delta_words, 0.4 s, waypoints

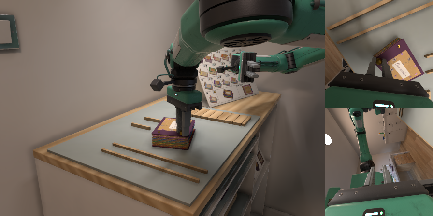R 314 130 865, -4 0 -100, 0 100 0, 22. L 58 271 678, 0 100 0, -46 0 89, 18. Base. Camera 335, 0 29 96, 100 0 0

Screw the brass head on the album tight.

R down 1 tipaway 0 L left 1 cw 51 close 8 B500500500
